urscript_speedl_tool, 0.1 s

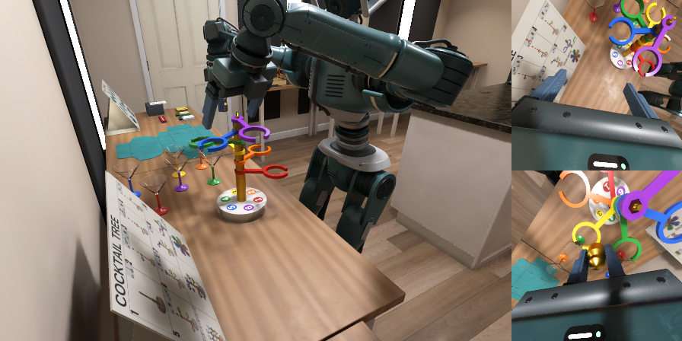R -109 226 892, 1 100 0, -7 0 -100, 29. L -54 163 562, -33 87 37, 75 0 66, 100. Base. Camera 566, -1 46 89, 100 2 0

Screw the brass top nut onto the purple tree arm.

speedl(in_tool([0.073, 0.173, -0.079, 0.00, 0.00, 0.00]), a=5) # right
rq_move(255) # right
speedl(in_tool([0.000, 0.000, 0.000, 0.00, 0.00, 0.00]), a=5) # left
rq_move(22) # left
set_base([0.000, 0.000, 0.00])
